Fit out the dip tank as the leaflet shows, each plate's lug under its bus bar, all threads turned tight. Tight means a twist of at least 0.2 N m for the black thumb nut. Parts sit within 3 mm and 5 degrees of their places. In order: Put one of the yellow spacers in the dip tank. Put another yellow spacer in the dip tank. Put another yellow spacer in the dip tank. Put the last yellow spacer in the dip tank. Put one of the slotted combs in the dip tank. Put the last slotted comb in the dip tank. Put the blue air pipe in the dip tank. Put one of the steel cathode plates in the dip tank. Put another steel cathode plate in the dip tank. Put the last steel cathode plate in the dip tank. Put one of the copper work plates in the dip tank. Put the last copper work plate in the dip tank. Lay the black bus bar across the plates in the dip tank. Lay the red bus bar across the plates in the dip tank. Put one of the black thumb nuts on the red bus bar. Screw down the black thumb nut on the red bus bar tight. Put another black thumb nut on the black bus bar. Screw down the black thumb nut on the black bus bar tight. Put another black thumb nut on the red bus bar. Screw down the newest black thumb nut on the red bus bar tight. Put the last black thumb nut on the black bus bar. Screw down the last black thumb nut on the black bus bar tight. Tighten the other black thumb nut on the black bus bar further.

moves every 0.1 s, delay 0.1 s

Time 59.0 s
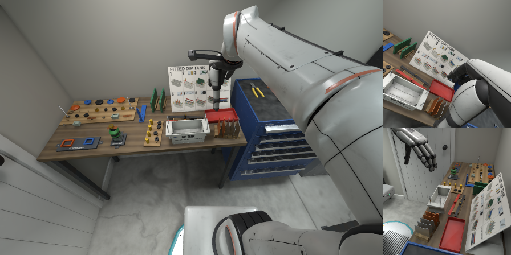C549 R527593377501600500501500600136t521485675i530648677m506649678r482650673l460647646e543534242

hold
B503503500
B510512500
R499500501 B520524500
B529535500
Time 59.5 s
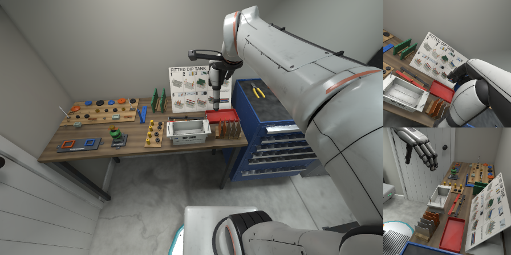C549 R526593378500600501501499600136t521484675i530648677m506649678r482650673l460647646e543534242

R498501502 B535542500
B537544500
B535542500
B531537500
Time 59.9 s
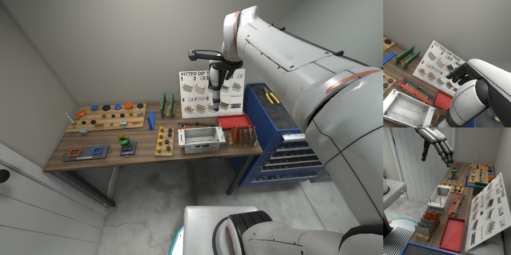C549 R527593377501600500501500600136t521484675i530648677m506649678r482650673l460647646e545534240

B525529500
B516518500
hold
hold
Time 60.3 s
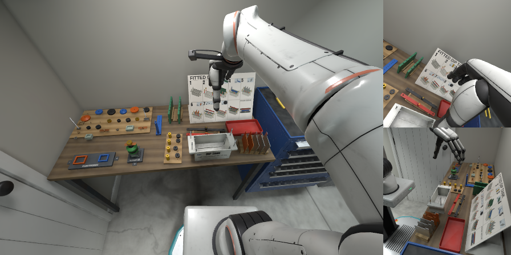C549 R527593377501600500501500600136t521484675i530648677m506649678r482650673l460647646e544533241

hold
hold
hold
hold
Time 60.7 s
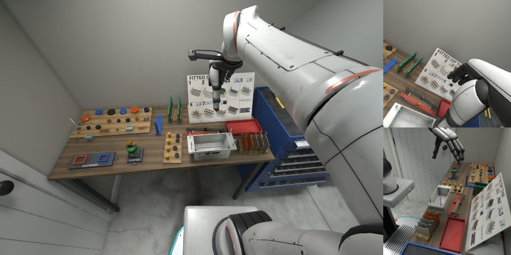C549 R527593377501600500501500600136t521484675i530648677m506649678r482650673l460647646e543534242

hold
R501500499
R501505500e500505500
R501511500e500512500
R500513500e500514500
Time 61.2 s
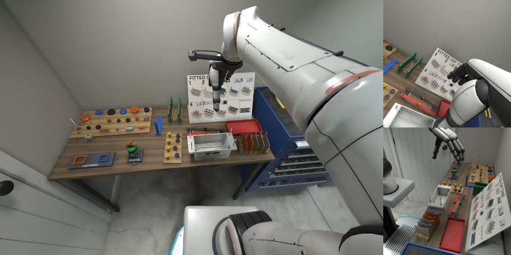C549 R527593378501600500501500600136t521484675i530648677m506649678r482650673l460647646e543534242

R500508499e500510500
hold
hold
hold
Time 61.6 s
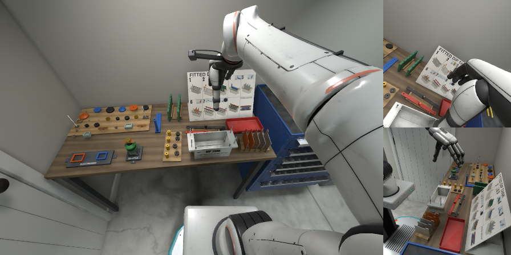C549 R527593377501600500501500600136t521484675i530648677m506649678r482650673l460647646e543534242

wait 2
Rr500498500
Ri502500500m501500500r500472500l501489505
Ri503500500m502500500r501427480l505450508
Ri503500500m503500500r503413438l510414480
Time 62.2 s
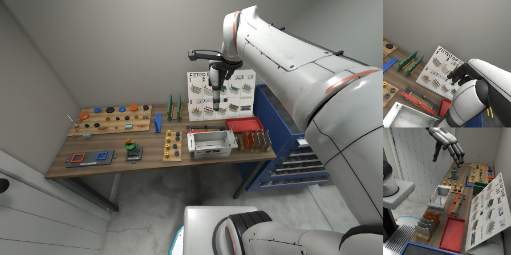C549 R527593377501600500501500600136t521485675i530648677m506649678r482642673l460645647e543534242

Rr503442426l509423439
Rr502481445l506460437
Rr501499479l500495459
Rr501500493l501501491
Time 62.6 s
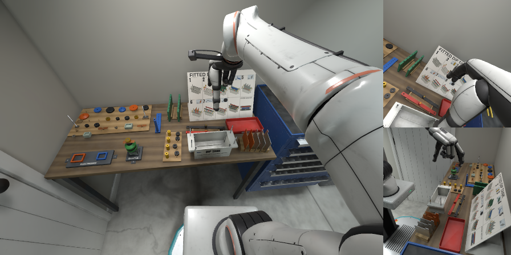C549 R527593377501600500501500600136t521484675i533648677m509649678r485557600l470553599e543534242

R500500500t500502501i500494501m500497500l500502494
R497502499500502500500t500508501i500489501m500492500
R492506497500504500500t500512502i501486501m500488500l500501497
R483514495500507500500t500514501i501488500m500488500
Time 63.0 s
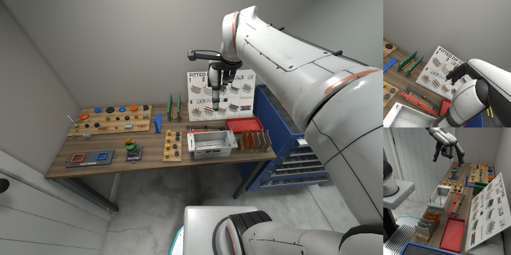C549 R526594377501600500502500600136t521486676i533642678m509646678r486557594l469555585e543534242

R474522493500510500500i500489500m500488500
R467528492500512500500t500505500i500489500m500488500
R464531491500514500500i500489500m500488500
R462534490500516500500t500501498i500489500m500488500
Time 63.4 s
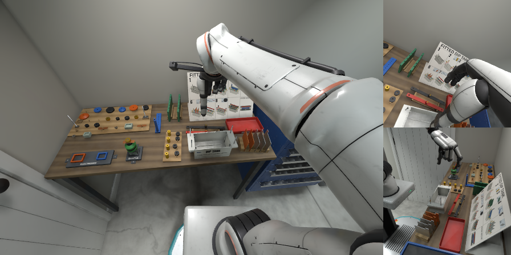C549 R516602375501600500516500599105t522502679i534626678m509630678r486557593l470555585e546534243

R462534490500517500500t500507499i500489500m500488500
R462534490500520501500t500510500i500489500m500488500
R463533491500522501500t500511500i500488500m500488500
R463534491499525501500t500512500i500488500m500488500
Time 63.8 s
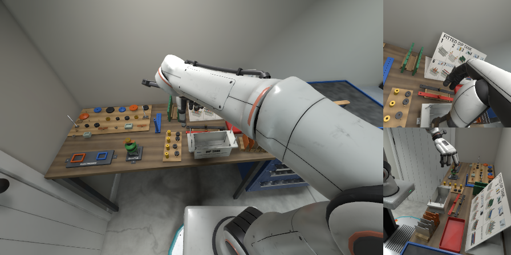C549 R499617371501600501542499591085t522507677i534612678m509615678r486557593l470555585e544532254

R464533491499527501500t500511500i500487500m500488500
R465532491499528501500t500511500i500488500m500488500
R468532492499528501500t500511500i500494500m500489500
R472537493499527501500t500511500i500496500m500495500
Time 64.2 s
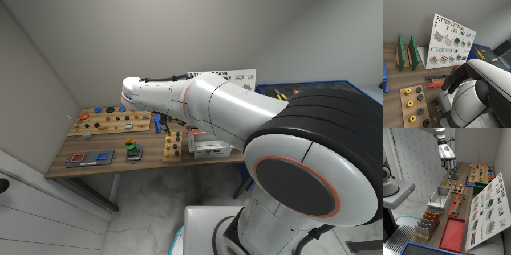C549 R483631367501600501574499567056t522521677i534596678m509599678r486557593l470555585e529534271

R477541494499523501500t500512500m500497500
R485543495499516501500t500512500
R492542497499509501500t500503499i500498499m500497499
R498532499t500511497i499494498m500494498r500500497l500501497
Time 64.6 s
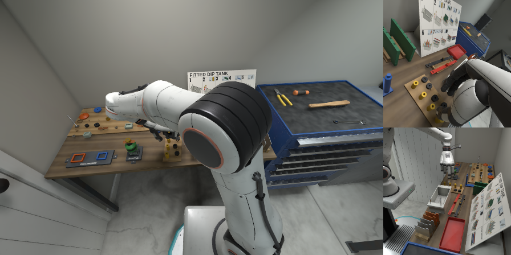C549 R472649365501600501593499538037t522535677i534592678m508593678r486557593l470555585e512541285

R500521499500501501500t499503500i500501500m501500500r500500501l501500500
R501509499t500507499i500498499m500499499r500500499l500500499
Rt501511498i500496499m500496499r500501497l500501497
Rt500498500i500501500m500501500r500500501l500500501
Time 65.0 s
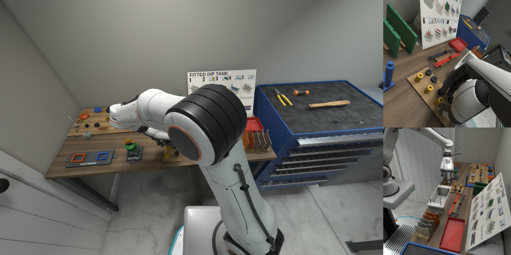C549 R471660364501600501594499534028t521541676i533591678m509591677r486557593l470555584e508544288

Rt499496501i500504501m500503501
Rt499493502l500500502
Rm500502501l500500501
R502499499
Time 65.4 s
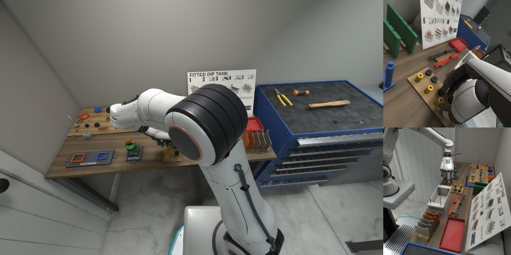C549 R471659364500600500594499534030t521541676i533592678m509592677r486557594l469556584e508544288

hold
hold
R501498499
hold
hold
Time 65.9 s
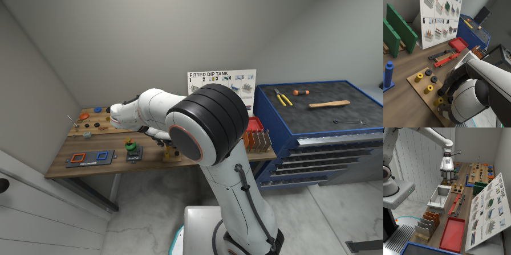C549 R471659364500600500594499534030t521540676i533592678m509592678r486557594l469556585e508544288

R501508500
R501516500499500501500
R501518499
R501515499t500503500i500498500m500497500
